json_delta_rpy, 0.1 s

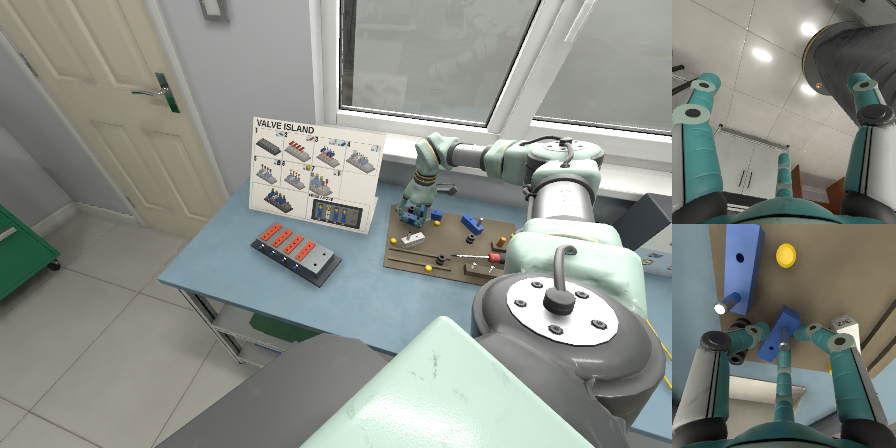R 407 -608 806, 0 0 -100, -35 94 0, 29, tips 0 -27 147, 18 10 147, -17 10 147. L 310 329 1098, 0 0 -100, 0 -100 0, 142, tips 0 82 147, 71 -41 147, -71 -41 147. Base. Head -38 46. Camera 88 -50 1392, 55 -43 -72, -61 -79 0

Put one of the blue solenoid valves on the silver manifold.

{"right": {"grip": 0.15, "index": {"index_x": -2.0, "index_y": -1.2, "index_z": 0.2}, "middle": {"middle_x": 2.1, "middle_y": -1.0, "middle_z": 0.1}}}
